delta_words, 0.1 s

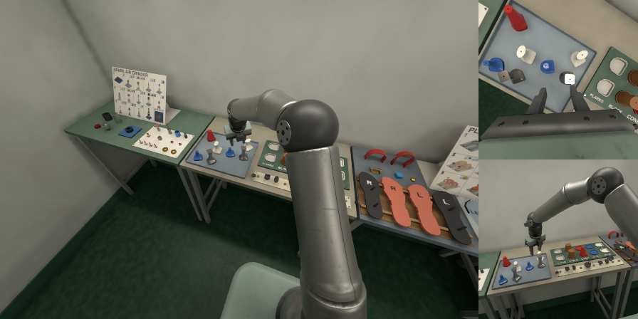R -7 559 607, -1 96 28, 96 -7 26, 46. Base. Camera 706, 0 75 66, 100 0 0

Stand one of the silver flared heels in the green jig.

R left 59 down 4 away 2 tipnear 3 ccw 6 B500500500
